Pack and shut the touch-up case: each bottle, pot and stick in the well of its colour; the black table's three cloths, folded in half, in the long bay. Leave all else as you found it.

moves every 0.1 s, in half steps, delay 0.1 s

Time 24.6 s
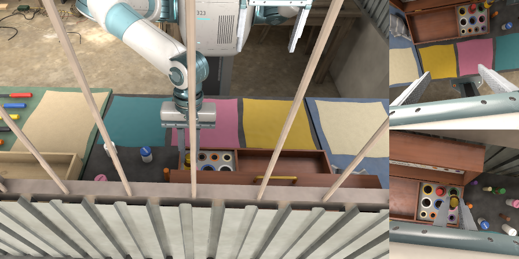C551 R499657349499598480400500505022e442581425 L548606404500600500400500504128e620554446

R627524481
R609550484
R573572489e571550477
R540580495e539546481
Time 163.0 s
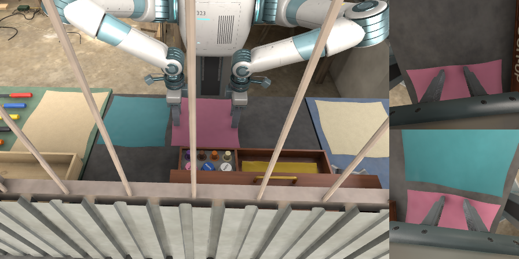C551 R483697422500600500504500600050e412585435 L538696419500600500495500400050e616595417

R500508502 L500506502
R500508502 L500506502
hold
R500504502 L500504502
R500504502500500500493 L500504502500500500492
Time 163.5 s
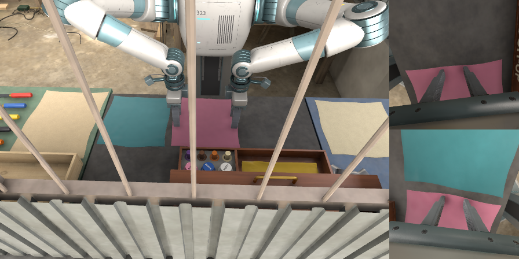C551 R483697422499600500504500600050e412586435 L538697419500600500495500400050e616595417

hold
hold
L500502502
R500502500500500498493 L500502502500500500494
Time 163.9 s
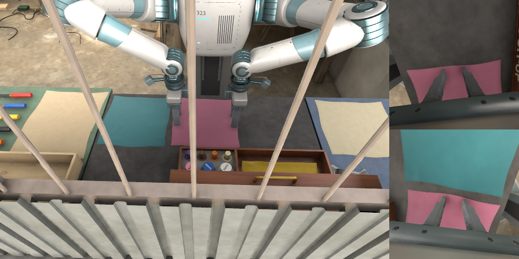C551 R483697423499600500504500600043e412586435 L538697419500600500495500400043e616595417

hold
hold
R500504502 L500504502
R500504502500500500494 L500504502500500500493
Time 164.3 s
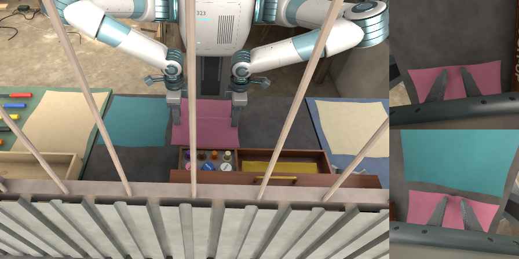C551 R483697422500600500504500600037e412586435 L538697419500600500496500400037e616595417

hold
hold
L500502502
R500502502500500500493 L500502502502500500494
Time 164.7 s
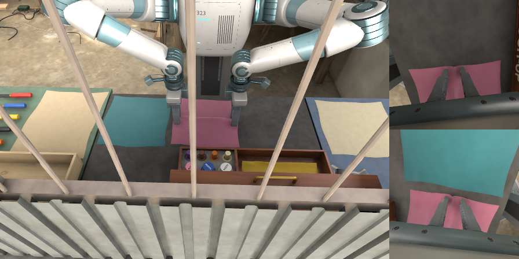C551 R483697422500600500504500600031e412586435 L538697419500600500496500400031e616595417

hold
R500504502 L500504502
L500504502500500500500
R500504502500500500494 L500504502500500500493
